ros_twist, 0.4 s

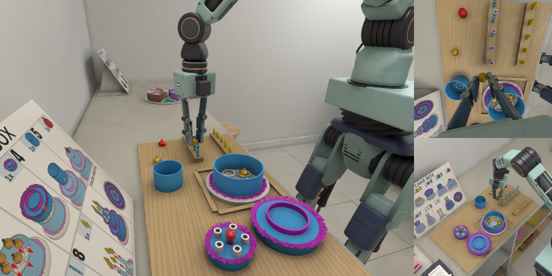R 546 -96 111, 1 -1 -100, -95 -30 -1, 24. Base. Camera 708 508 383, -29 -87 -40, -95 31 2

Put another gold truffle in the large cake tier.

twist: {linear: {x: -0.141, y: 0.163, z: -0.008}, angular: {x: 0.01, y: -0.01, z: 0.00}}
gripper: {position: 0.023}
cmd_vel: {linear: {x: 0.000, y: 0.000}, angular: {z: 0.000}}
